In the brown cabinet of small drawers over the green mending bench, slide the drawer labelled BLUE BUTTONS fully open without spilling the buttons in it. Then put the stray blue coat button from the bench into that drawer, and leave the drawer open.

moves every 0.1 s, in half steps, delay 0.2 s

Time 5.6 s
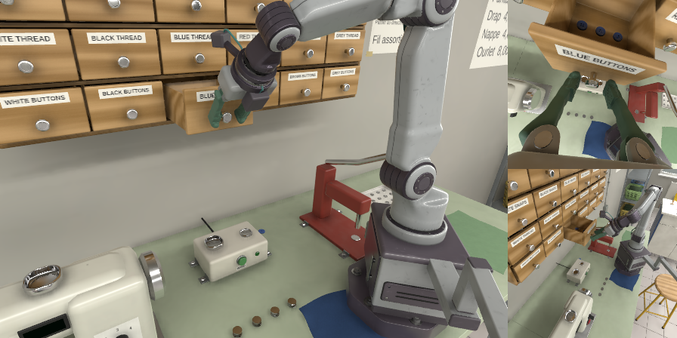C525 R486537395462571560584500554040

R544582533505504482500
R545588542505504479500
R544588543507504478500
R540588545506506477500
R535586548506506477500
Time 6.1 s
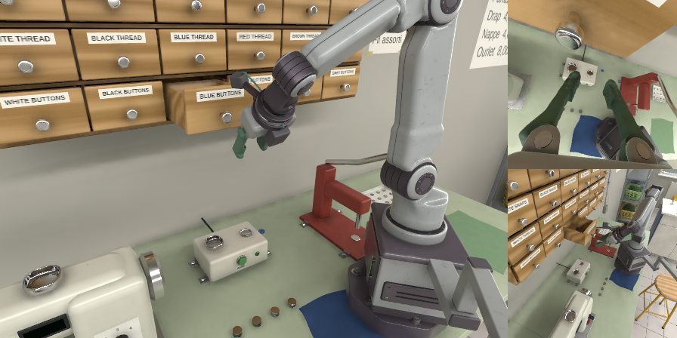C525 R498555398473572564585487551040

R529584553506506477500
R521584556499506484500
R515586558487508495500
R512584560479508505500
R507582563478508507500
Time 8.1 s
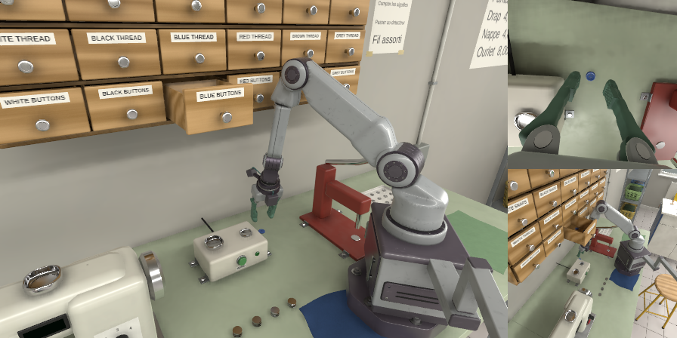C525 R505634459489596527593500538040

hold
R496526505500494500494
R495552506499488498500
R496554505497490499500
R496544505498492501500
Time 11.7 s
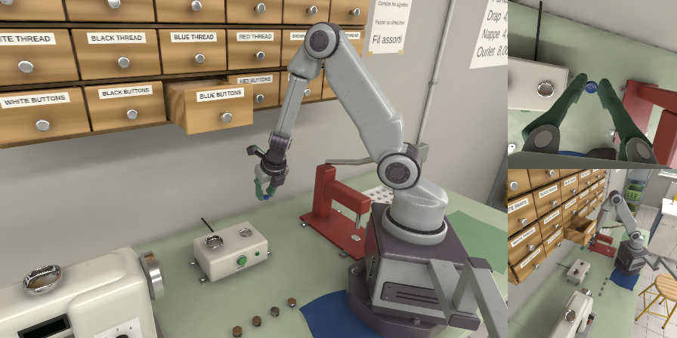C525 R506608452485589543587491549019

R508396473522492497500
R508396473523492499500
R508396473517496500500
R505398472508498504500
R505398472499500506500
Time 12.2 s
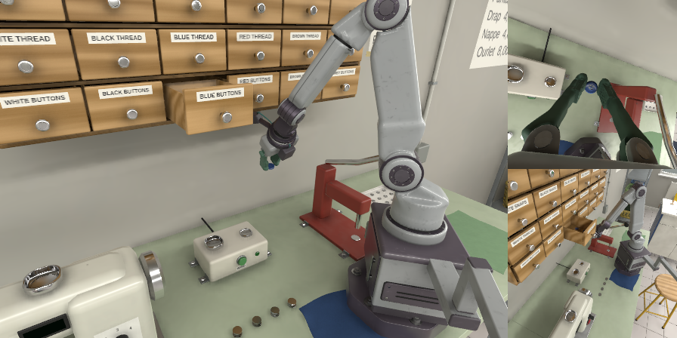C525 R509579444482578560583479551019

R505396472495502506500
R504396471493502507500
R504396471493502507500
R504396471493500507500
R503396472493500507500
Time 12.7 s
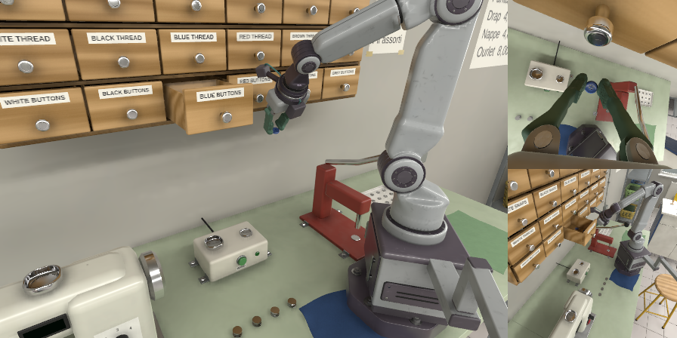C525 R510551436478578558585486551019

R499396470493502507500
R493396468494502509500
R484400465494502509500
R471406461491502508500
R455426458491500504500
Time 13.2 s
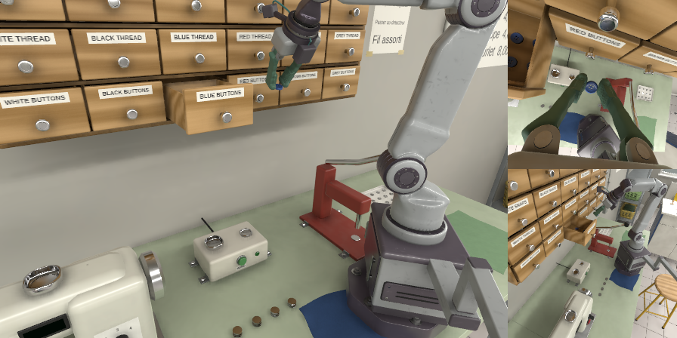C525 R510523428472580553586496551019

R439450460491500501500
R426482463492498498500
R420508467492496496500
R419522473495498496500
R421530476495498496500
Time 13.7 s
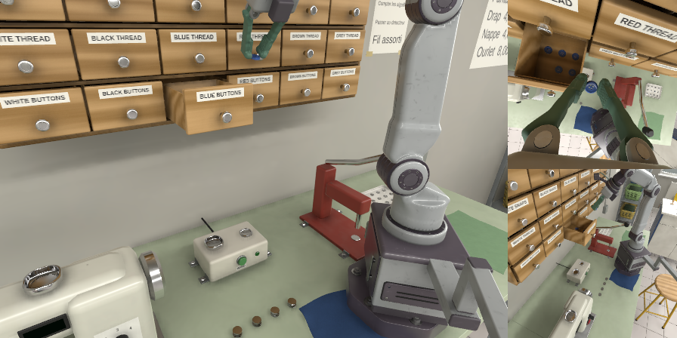C525 R496509417471584545585501552019

R433540487494498495500
R450552500491498494500
R466560511488498493500
R481562518488500493500
R487558521488500493500
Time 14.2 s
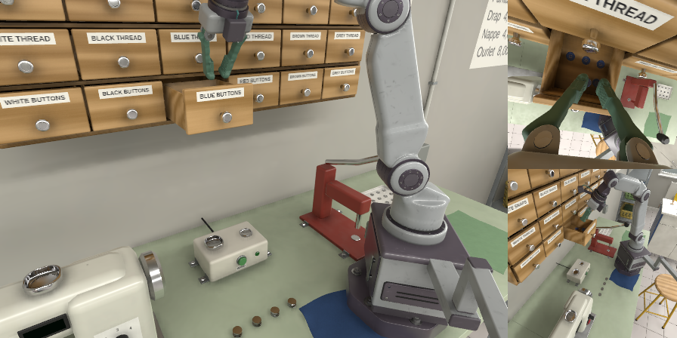C525 R478520413476589539584499553016

R491542516491500497500
R496520508
hold
hold
R506474491504500502512
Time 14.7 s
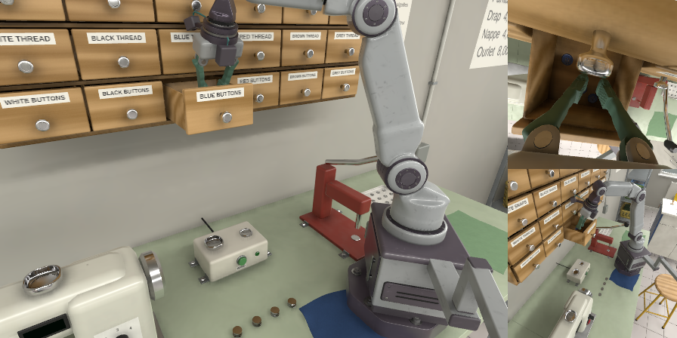C525 R475531417479592532585500553016

R511446480509500506540
R516426467513500508540
R521418457516500509540
R529426439514500507540
R533440427511500505534
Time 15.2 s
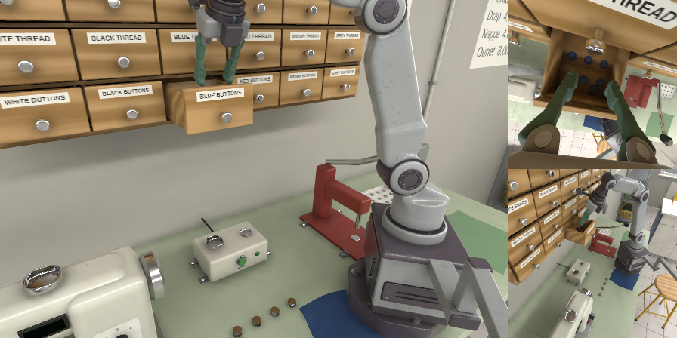C525 R478519412475589539584500554057

R530456431508500504500
R523470445505500504500
R513484469
hold
hold
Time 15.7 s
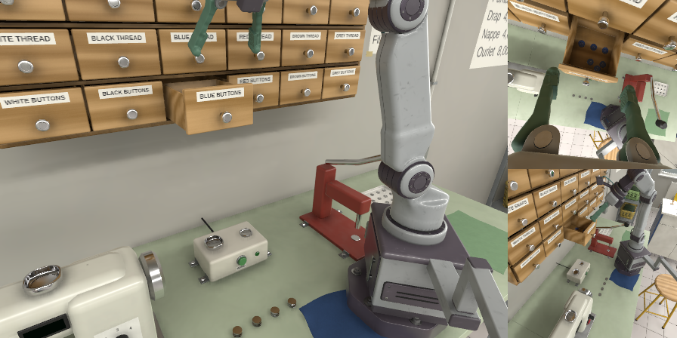C525 R486506395471584546584500554100

hold
hold
hold
hold
hold
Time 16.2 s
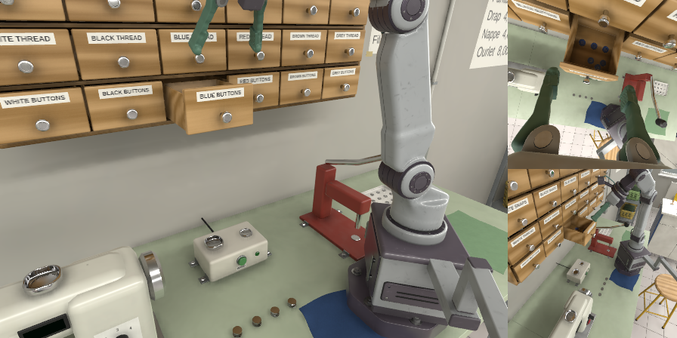C525 R486505395471584546584500554100

hold
hold
hold
hold
hold
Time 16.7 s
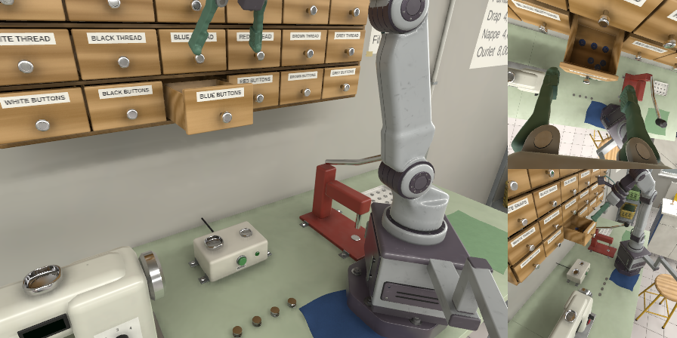C525 R486505395471584546584500554100

done
